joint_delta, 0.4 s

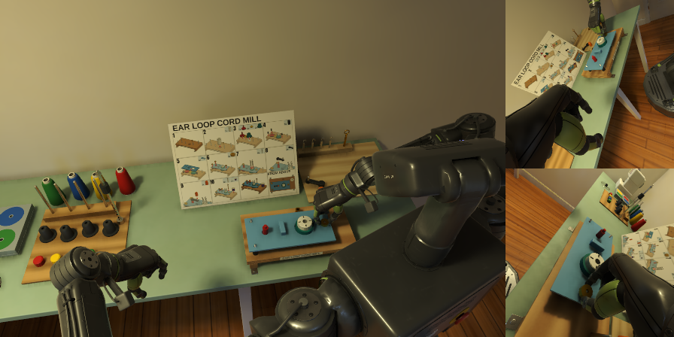R joints 87 54 -106 131 62 -42 23, 352 -86 858, 0 1 -100, 45 89 1, 8, tips 12 30 124, 16 62 126, 7 45 63, -11 43 56, -22 42 51. L joints 76 99 -68 102 127 -80 -62, 331 432 996, -1 -1 -100, -40 92 0, 25, tips 15 -19 125, 15 -74 125, 7 -44 74, -10 -41 66, -21 -39 60. Torso joints 379. Base. Camera -144 405 1770, 63 -32 -71, -48 -88 -3

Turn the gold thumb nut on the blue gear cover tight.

R500500501500498495505508t500493500i500507500m500500501r500500501l501499501 L500500500500500500500499t500500500i500500500m500500500r500500499l499500500 B500500500
